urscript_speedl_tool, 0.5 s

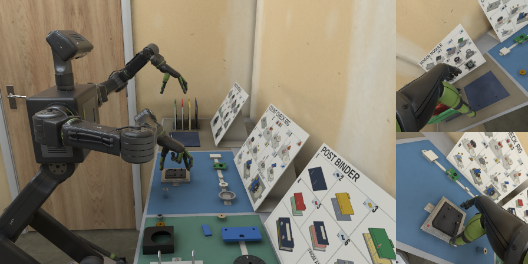R -86 512 1100, 1 100 -8, 100 0 6, 89, tips 15 -5 124, 23 97 127, 7 99 125, -10 42 58, -22 41 52. L -122 301 1546, 1 100 0, -100 1 -6, 96, tips 15 12 123, 21 -106 124, 4 -106 125, -13 -107 122, -28 -104 102. Base. Camera 565, 0 32 95, 100 -1 0

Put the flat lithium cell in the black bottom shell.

speedl(in_tool([-0.002, 0.001, -0.020, 0.01, 0.12, 0.00]), a=5) # right
rq_move(15) # right
set_thumb([0.000, 0.000, 0.000]) # right
set_index([0.000, -0.004, 0.000]) # right
set_middle([0.000, 0.000, 0.000]) # right
set_ring([0.000, -0.002, 0.011]) # right
set_little([0.001, -0.002, 0.007]) # right
speedl(in_tool([0.000, 0.000, 0.000, 0.00, 0.00, 0.00]), a=5) # left
rq_move(0) # left
set_thumb([0.000, 0.000, 0.000]) # left
set_index([0.000, 0.000, 0.000]) # left
set_middle([0.000, 0.000, 0.000]) # left
set_ring([0.000, 0.000, 0.000]) # left
set_little([0.000, 0.000, 0.000]) # left
set_base([0.000, 0.000, 0.000])
